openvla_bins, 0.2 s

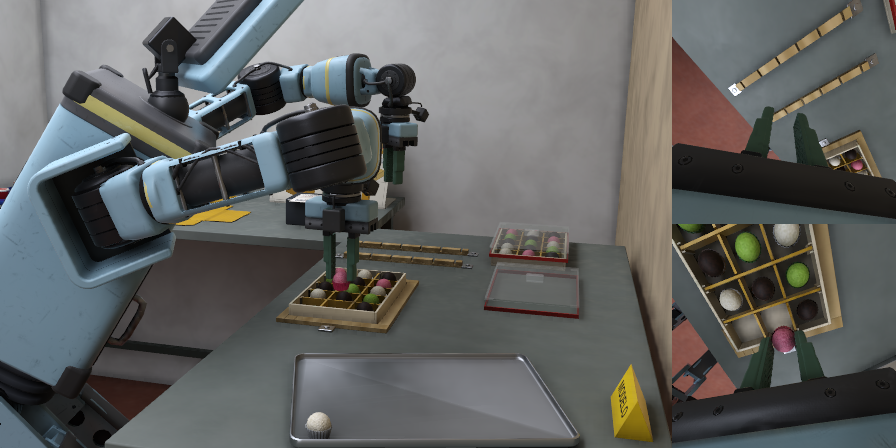R 9 80 1371, 0 98 21, 93 8 -36, 26. L 124 -101 1790, -1 98 22, 48 20 -86, 25. Base. Camera 458, 1 -98 -22

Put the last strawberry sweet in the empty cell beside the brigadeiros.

124 134 137 128 114 126 58 128 128 128 128 128 128 59 128 128 128
